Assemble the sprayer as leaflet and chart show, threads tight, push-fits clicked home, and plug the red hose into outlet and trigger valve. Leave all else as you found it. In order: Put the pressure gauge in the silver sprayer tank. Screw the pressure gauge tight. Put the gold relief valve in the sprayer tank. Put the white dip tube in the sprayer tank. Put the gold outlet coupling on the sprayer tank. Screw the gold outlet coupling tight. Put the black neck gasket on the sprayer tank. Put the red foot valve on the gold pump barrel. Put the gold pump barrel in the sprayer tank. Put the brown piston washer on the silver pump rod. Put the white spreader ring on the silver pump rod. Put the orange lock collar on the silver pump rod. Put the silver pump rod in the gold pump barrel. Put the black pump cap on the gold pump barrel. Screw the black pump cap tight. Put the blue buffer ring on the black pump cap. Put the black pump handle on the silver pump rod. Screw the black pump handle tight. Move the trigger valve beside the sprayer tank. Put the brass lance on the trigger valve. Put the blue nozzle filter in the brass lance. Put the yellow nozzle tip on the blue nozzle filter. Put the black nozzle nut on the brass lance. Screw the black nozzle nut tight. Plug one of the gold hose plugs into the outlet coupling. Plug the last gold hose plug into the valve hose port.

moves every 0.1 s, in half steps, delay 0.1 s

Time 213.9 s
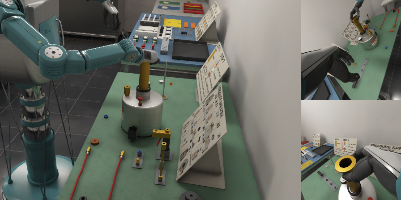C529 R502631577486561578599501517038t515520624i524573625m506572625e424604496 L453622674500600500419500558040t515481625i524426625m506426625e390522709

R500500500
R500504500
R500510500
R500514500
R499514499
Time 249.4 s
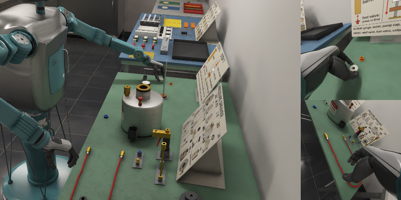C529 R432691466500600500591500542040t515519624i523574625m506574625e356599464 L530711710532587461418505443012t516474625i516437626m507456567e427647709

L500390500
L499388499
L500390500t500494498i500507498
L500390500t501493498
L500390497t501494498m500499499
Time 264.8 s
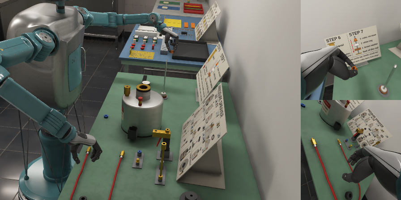C529 R452691476500600500591500542040t515519624i523574625m506574625e376599474 L541655689505587451400505500003t515468624i516443625m507456563e444627729

L473478398500544500500e537502475
L473478400500544500500
L475488410500540500500
L481500424500534500500
L489504456500520500500
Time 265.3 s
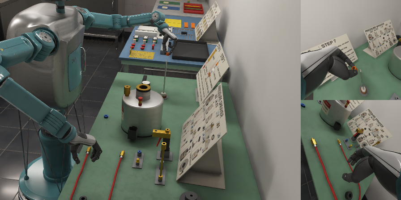C529 R452691476500600500591500542040t515519624i523574625m506574625e376599474 L534651663486587453407505538003t515468624i516443625m507456563e453629723

L497502486
hold
hold
L503512500499500501500
L504522498500500503500
L503518500
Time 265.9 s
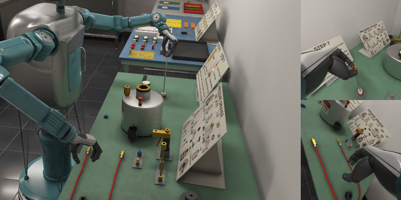C529 R452691476500600500591500542040t515519624i523574625m506574625e376599474 L533652659483587454410505543003t515468624i516443625m507456563e456630720

hold
hold
L500500500
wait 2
L500506500497500497500
L500512500494500495500
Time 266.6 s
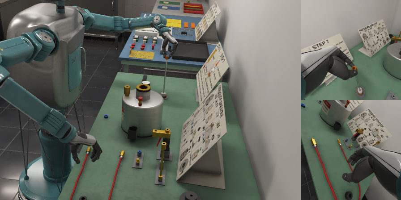C529 R452691476500600500591500542040t515519624i523574625m506574625e376599474 L533654659482587454410504543003t515468624i516443625m507456563e456631720

L499514501
L499516501497500500500
L500516500
L500514500
L500508500
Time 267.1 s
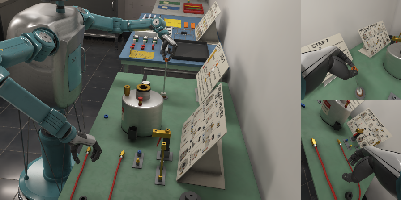C529 R452691476500600500591500542040t515519624i523574625m506574625e376599474 L533658659484586451410507543003t515468624i516443625m507456563e454633720

L500504500
hold
hold
L500532500
L500562500501500501500
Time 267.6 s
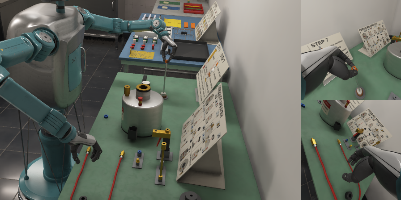C529 R452691476500600500591500542040t515519624i523574625m506574625e376599474 L533660659484586451410507543003t515468624i516443625m507456563e454634720

L500578500
L501576499503500500500
L500576500e497522492
L500576500501500501500
L500576500503500503500
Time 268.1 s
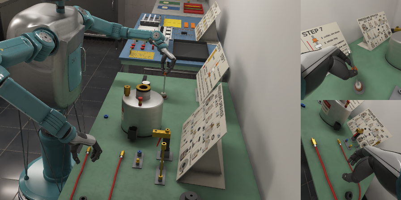C529 R452691476500600500591500542040t515519624i523574625m506574625e376599474 L533680659483587453410506543003t515468624i516443625m507456563e453641718

L500578500
L500576500
L500574500501498501500
L501562499
L501548499503500500500
